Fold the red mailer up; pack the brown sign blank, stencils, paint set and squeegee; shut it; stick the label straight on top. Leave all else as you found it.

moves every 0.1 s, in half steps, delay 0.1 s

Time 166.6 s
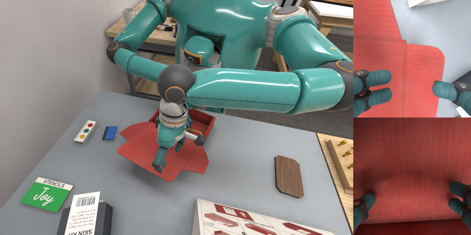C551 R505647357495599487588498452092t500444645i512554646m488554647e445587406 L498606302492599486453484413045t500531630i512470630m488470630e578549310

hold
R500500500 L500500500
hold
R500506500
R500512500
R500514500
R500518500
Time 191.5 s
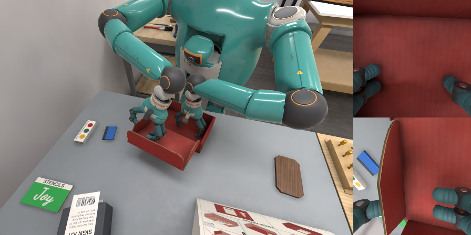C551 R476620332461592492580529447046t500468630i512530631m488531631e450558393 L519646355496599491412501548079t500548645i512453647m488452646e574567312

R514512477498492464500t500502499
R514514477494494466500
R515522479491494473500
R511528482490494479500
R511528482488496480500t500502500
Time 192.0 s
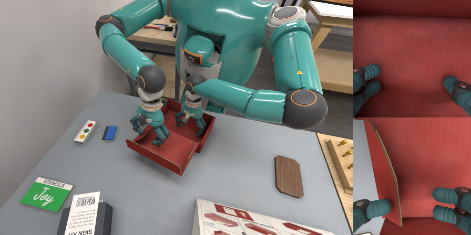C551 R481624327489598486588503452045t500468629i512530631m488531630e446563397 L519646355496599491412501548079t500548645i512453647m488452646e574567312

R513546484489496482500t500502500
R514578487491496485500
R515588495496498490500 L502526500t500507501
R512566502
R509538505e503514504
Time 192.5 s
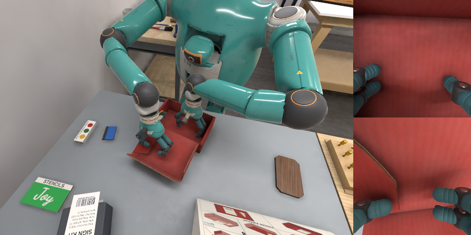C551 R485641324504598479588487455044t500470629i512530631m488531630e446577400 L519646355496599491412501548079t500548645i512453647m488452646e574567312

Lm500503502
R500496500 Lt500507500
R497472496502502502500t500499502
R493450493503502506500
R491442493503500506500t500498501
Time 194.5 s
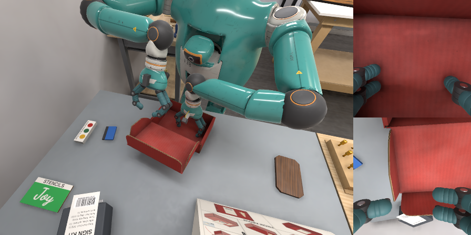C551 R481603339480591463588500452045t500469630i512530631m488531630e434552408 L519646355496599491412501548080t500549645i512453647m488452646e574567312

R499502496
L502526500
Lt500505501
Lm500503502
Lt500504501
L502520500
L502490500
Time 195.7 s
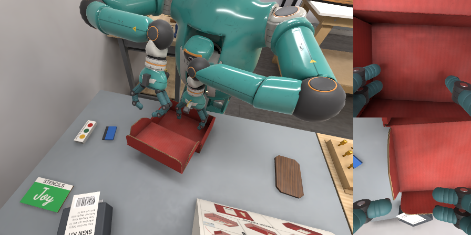C551 R481603339480590462588500452045t500469630i512530631m488531630e434552407 L519627355496599490412501548080t500550646i512453647m488453647e576555311

L500454500
hold
L500502500
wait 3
L500504500
hold
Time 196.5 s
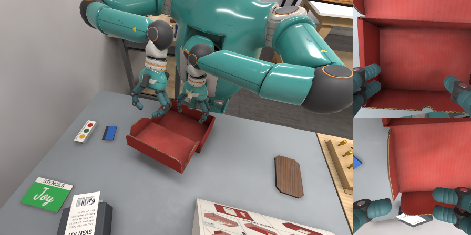C551 R481603339480591463588500452045t500469630i512530631m488531630e434552407 L519621355496599490412501548080t500549645i512453647m488452646e576551310

L500504500
hold
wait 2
Lt500503500i500497500m500497500
Lt500517499i500483499m500483499
Lt500536493i500466494m500463493
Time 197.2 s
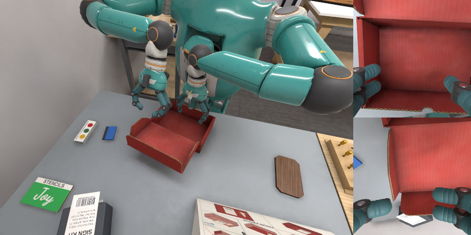C551 R481603339480591463588500452045t500469630i512530631m488531630e434552407 L519622355496599490412501548082t500550645i512452647m488451646e576551310

Lt500546483i500452484m500456487
Lt500538481m500461483
Li500476487m500476486
Li500489492
Lt500506495
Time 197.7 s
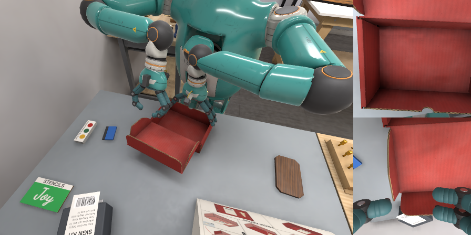C551 R481603339480591463588500452045t500469630i512530631m488531630e434552407 L519622355496599490412501548126t500596632i512403633m488402632e576551310

Lt500502497
R493496517502502498500 L515490493500492500500t500496503i500505503m500506503e518484497
R480488548505504495500 L539470479502478502500t500495504e554470493
R468478578509506492500 L560452460503464504500t500495504i500506503m500506503e592460493
R460474598511508490500 L571444439505454503500t500495504i500505503m500503502
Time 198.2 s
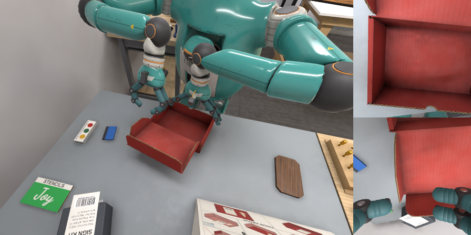C551 R478602344481592464587499451045t500469630i512530631m488531630e432551411 L523619353496599491409500541126t500599628i512402631m488404632e581548310

R455470609511510490500 L577440426505450503500t500498502i500502502m500502502
R456470611512512490500 L581444424504448501500t500493505i500506504m500507504
R454470613514512489500 L589456426506450501500t500501500i500501501m500501501
R454470613514510489500 L598468429506452501500t500495503i500506503m500504502
R451468610514510489500 L607480437504452499500t500502499i500498498m500497498
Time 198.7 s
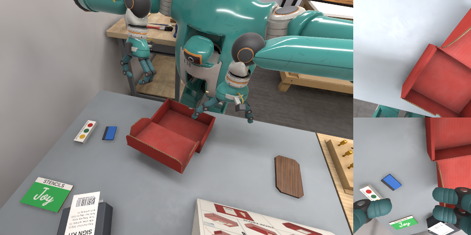C551 R467594373487596475582496443045t500469630i512530631m488531630e419546436 L545604334497600494400496496126t500593633i512409636m488410636e618537315

R445468607514512489500e492462633 L613492449502452500500
R439468606514512489500e507458639 L617506458502452500500t500502499i500497498m500497498
R438466604515510491500 L619522470504452499500
R444468605515510491500 L615540475504450499500
R451470608513510492500 L607558472502448500500
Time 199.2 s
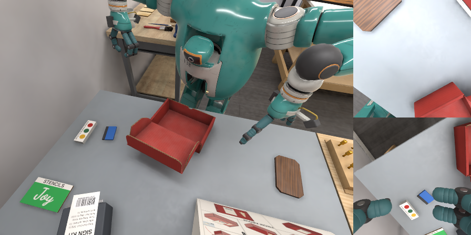C551 R451585403494599488576497435045t500469630i512530631m488531630e418536473 L576603321498600497413497451126t500594633i512407634m488408635e649530339

R466476601513510494500 L596570466502448500500
R482480586511508494500 L590574459502448498500e514500522
R491484568508506497500 L584582456504448497500
R492488552506504497500 L572590460502448500500
R495492533506502497500 L556590470502458498500
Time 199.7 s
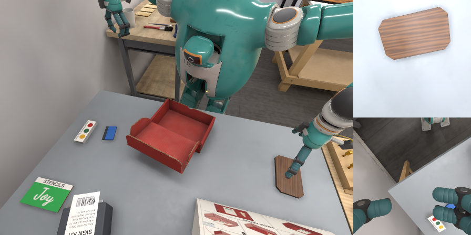C551 R443578428499600498570499428045t500469630i512530631m488531630e434525503 L603623311499600499447499415126t500594633i512407634m488407634e656527350

R496496515 L532582483500478498500
L515570491500490498500
L506554497
L500534498498500500500
L500514500
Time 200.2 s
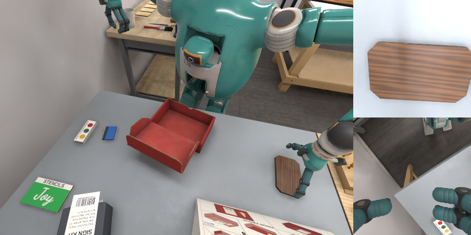C551 R443577433501600500569500428045t500469630i512530631m488531630e437524507 L611644306500600501467501406126t500594633i512407634m488407634e652533341

hold
hold
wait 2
L500498500
hold
hold
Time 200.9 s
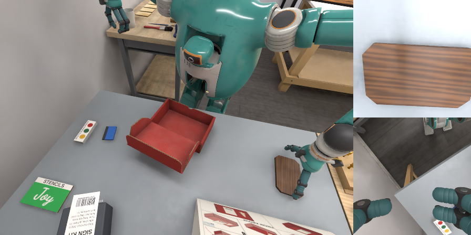C551 R443577433500600500569500428045t500469630i512530631m488531630e437524507 L612645306500600500466500406126t500594633i512407634m488407634e652534341

hold
L498500498
L497504496
L497506492
L497506492
L497506492500502500500
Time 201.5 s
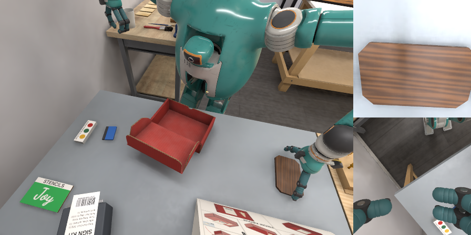C551 R443577433500600500569500428045t500469630i512530631m488531630e437524507 L611646305500600500466500406126t500594633i512407634m488407634e651535339

L497506492
L497508494
L498508498
L500510500
L502510500
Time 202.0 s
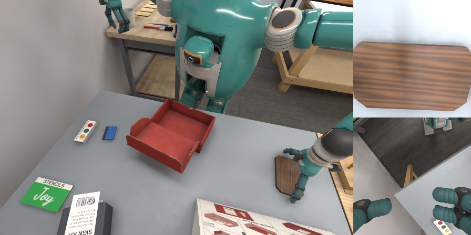C551 R443577433500600500569500428045t500469630i512530631m488531630e437524507 L610648304500600500465500406126t500594633i512407634m488407634e651536338

L500510500
L500512500
L500512500
L500510500
L500510500
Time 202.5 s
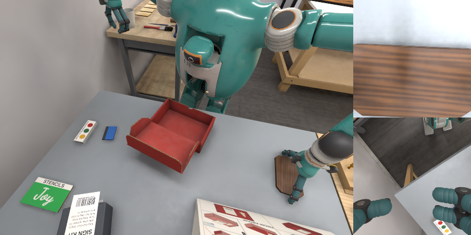C551 R443577433500600500569500428045t500469630i512530631m488531630e437524507 L610651304500600500466500406126t500594633i512407634m488407634e650538336

L500498500
hold
hold
hold
hold
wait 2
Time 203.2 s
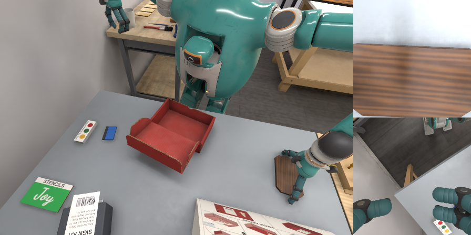C551 R443577433500600500569500428045t500469630i512530631m488531630e437524507 L610651304500600500466500406126t500594632i512407634m488407634e650538336

L500502500
L500504500
L500506500
Lt500493505i500507505m500507505
Lt500488509i500512509m500512509
Lt500488509
Lt500486509i500510506m500510506
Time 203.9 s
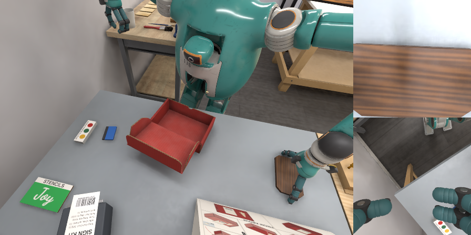C551 R443577433500600500569500428045t500469630i512530631m488531630e437524507 L610651304500600500466500406126t500591636i512409637m488409637e650538336

L502508502t500485509i500507503m500506503
L502506502t500490506i500512507m500512507
Li500513507m500514508
L503506504t500491505i500513508m500514508
Li500509505m500510506
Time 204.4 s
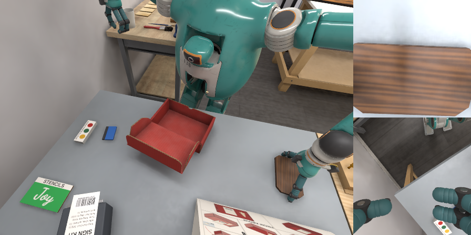C551 R443577433501600500569500428045t500469630i512530631m488531630e437524507 L610650304500600500466500406126t500587639i512414640m488414640e650537337

L500506500i500508504m500510505
L500506498i500510505m500510505
L500506500
L500506500t500496502i500504502m500506503
L500504500t500491504i500507503m500509504
Lt500486506i500511504m500513505
Lt500484507i500513505m500515506
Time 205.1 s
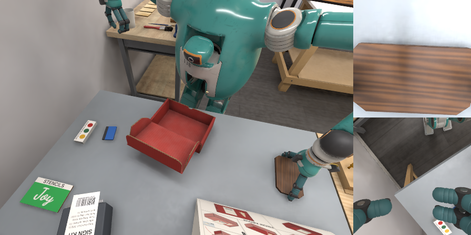C551 R443577433501600500569500428045t500469630i512530631m488531630e437524507 L610649304500600500466500406126t500584641i512418643m488418643e650537337

Li500513505
L500504500t500485506
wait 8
L500494500
L500484500
L500472498
L500462498
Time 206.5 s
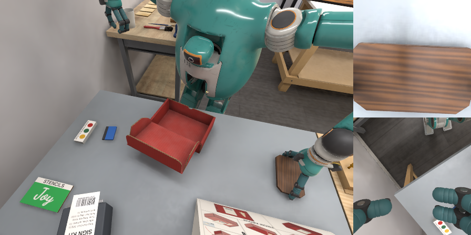C551 R443577433500600500569500428045t500469630i512530631m488531630e437524507 L610647304500600500465500406126t500583641i512419643m488420643e651536338

L498444500
L500434502
L500456502
hold
hold
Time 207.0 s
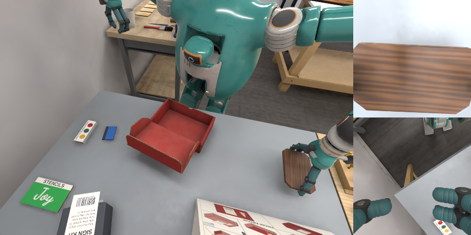C551 R443577433500600500569500428045t500469630i512530631m488531630e437524507 L610634304500600500465500406126t500583641i512419643m488420643e654530345

hold
hold
hold
L479474510500512500500
L455448524500526500500
L435434535500536500500
